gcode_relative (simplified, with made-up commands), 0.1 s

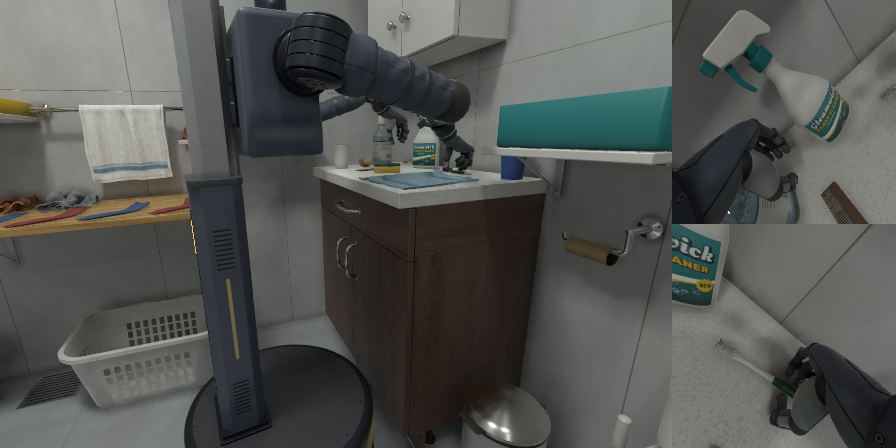R 680 64 860, 0 0 -100, 100 -4 0, 15, tips 17 26 106, 17 68 107, 6 43 74, -10 40 66, -22 39 59. L 649 366 971, 14 17 -98, -99 10 -13, 30, tips 15 -24 124, 21 -69 125, 4 -69 125, -12 -70 122, -27 -72 109. Base. Camera -173 -810 1000, 40 88 -26, 91 -42 -3

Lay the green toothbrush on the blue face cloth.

T1 G91 G1 X0.0 Y0.0 Z0.0 A0.0 B0.0 C0.0 S9.3
T2 G91 G1 X0.0 Y0.0 Z0.0 A0.0 B0.0 C0.0 S30.0
